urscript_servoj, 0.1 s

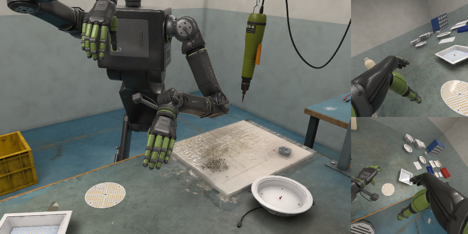R joints 112 11 -78 102 -103 102 -91, 424 45 406, 0 0 -100, 100 0 0, 96, tips 15 -12 123, 21 106 124, 4 106 125, -13 107 122, -28 104 102. L joints 13 28 -23 115 -4 -57 54, 550 193 132, 50 -18 -85, -86 -24 -46, 96, tips 15 12 123, 21 -106 124, 4 -106 125, -13 -107 122, -28 -104 102. Torso joints 462. Camera 1239 382 591, -90 -15 -41, -17 99 2
servoj([1.9544, 0.1850, -1.3590, 1.7871, -1.7930, 1.7802, -1.5913]) # right
rq_move(0) # right
set_thumb([0.015, -0.012, 0.123]) # right
set_index([0.021, 0.106, 0.124]) # right
set_middle([0.004, 0.106, 0.125]) # right
set_ring([-0.013, 0.107, 0.122]) # right
set_little([-0.028, 0.104, 0.102]) # right
servoj([0.2285, 0.4818, -0.3977, 2.0038, -0.0639, -0.9909, 0.9510]) # left
rq_move(0) # left
set_thumb([0.015, 0.012, 0.123]) # left
set_index([0.021, -0.106, 0.124]) # left
set_middle([0.004, -0.106, 0.125]) # left
set_ring([-0.013, -0.107, 0.122]) # left
set_little([-0.028, -0.104, 0.102]) # left
set_torso([0.462])

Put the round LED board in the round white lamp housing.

servoj([1.9547, 0.1840, -1.3589, 1.7867, -1.7927, 1.7804, -1.5907]) # right
servoj([0.3099, 0.3150, -0.4875, 1.8341, -0.2662, -1.0315, 0.9498]) # left
